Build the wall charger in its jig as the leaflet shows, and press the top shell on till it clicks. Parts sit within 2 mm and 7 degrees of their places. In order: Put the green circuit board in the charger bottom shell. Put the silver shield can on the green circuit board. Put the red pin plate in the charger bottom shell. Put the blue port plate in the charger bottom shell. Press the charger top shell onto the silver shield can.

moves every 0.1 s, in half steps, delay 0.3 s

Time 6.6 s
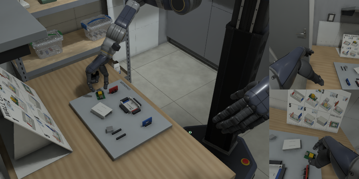C539 R454682475512593465405500469022t515521625i515572626m506543575r490540566l479539560e495623577 L553620376442575532555507583096t515512623i521394624m504394625r487393622l472396602e630653397

R502520500t500506500i500494500
R502516502t500506500i500494500
R502512502t500505500i500494500e497502496
R502506502t500505500i500494500
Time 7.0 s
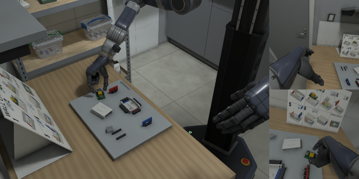C539 R454684474512593464405500469016t515525625i516569626m506543575r490540566l479539560e496625577 L553621376442575532555507583096t515512623i521394624m504394625r487393622l472396602e630653397

Rt500505500i500494500
Rt500505500i501494500
Rt500503499i501496499l500500499
Rt500509497i501491497m500500498r500501498l500500498
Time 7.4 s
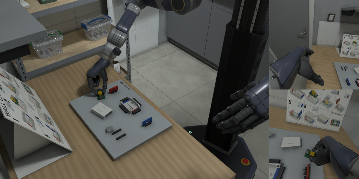C539 R454687474511593464405499469006t515532625i516562626m506543575r490540566l479539560e496627576 L553620376442575532555507583096t515512623i521394624m504394625r487393622l472396602e630653397

Rt501514495i502486495m500500497r500500497l501500497
Rt501515495i502486495m500500497r500500497
Rt502516495i503484494m500500497r500500497l501501497
R500490500500496500500m500500497r500500497
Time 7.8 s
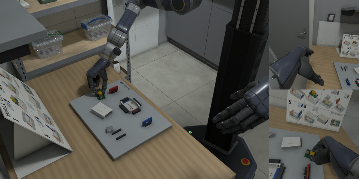C539 R455687475511593464405499469004t515533625i516560626m506543574r490540565l479539559e496627576 L553620376442575532555507583096t515512623i521394624m504394625r487393622l472396602e630653397

R502480500500490500500m500500497r500500497l500500498
R506476499500472500500m500500497r500500497l500500498
R510474496500456498500
R509476494500452500500m500500497r500501497l500501498
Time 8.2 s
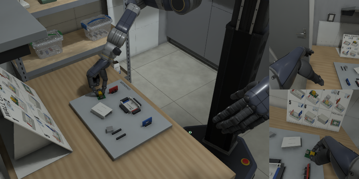C539 R454686474512593464405500468003t515534625i516559626m506544570r490540561l479540556e496626576 L553620376442575532555507583096t515512623i521394624m504394625r487393622l472396602e630653397

R508478490500452500500
R510482490500450500500m500500497l500501498e495518495
R516482487498442500500
R524482484498432500500m500501498r499501499l500501499
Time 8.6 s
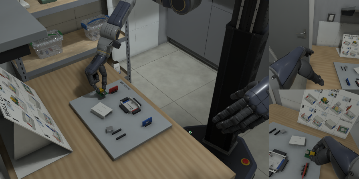C539 R456681474521593469418500443003t515534625i517559626m506544567r490540559l479540553e492609575 L553620376442575532555507583096t515512623i521394624m504394625r487393622l472396602e630653397

R527484481498426500500
R529488481498426500500e464534447
R529490481500426500500t503516495m500500499r500502499e459516438
R529492481500426500500e455508427
